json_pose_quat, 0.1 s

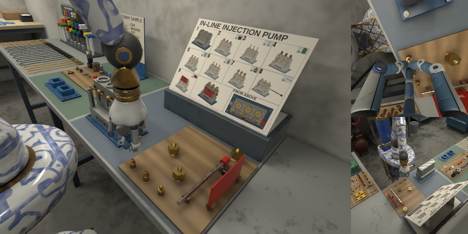R 333 -105 879, 0 0 -100, 67 -75 0, 4, tips 0 -11 143, 8 5 142, -8 5 142. Base. Camera 110 -453 1237, 63 56 -54, 69 -72 7
{"arm": {"position": [0.333, -0.105, 0.879], "rotation": [0.000, 0.934, 0.357, 0.002], "gripper": 0.004, "thumb": [0.000, -0.011, 0.143], "index": [0.008, 0.005, 0.142], "middle": [-0.008, 0.005, 0.142]}, "base": [0.000, 0.000, 0.000]}

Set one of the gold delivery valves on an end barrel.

{"arm": {"position": [0.329, -0.113, 0.864], "rotation": [0.003, 0.934, 0.357, 0.003], "gripper": 0.020, "thumb": [0.000, -0.018, 0.146], "index": [0.016, 0.009, 0.146], "middle": [-0.015, 0.009, 0.146]}}
